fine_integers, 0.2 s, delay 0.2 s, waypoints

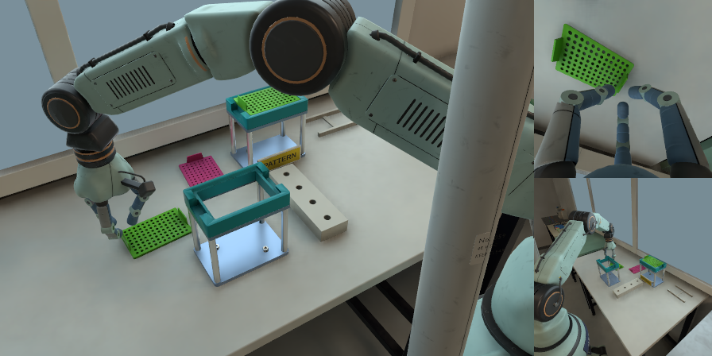R 336 555 58, 0 -1 -100, -33 94 -1, 22, tips 0 -22 146, 15 9 145, -15 9 145. Base. Camera -291 432 634, 75 -18 -64, -25 -97 -2
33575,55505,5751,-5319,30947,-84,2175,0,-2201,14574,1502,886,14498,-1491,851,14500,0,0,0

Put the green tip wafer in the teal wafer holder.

33433,55553,4049,-5319,30938,-72,2508,0,-2293,14563,1908,1148,14633,-1883,1104,14644,0,-6,1
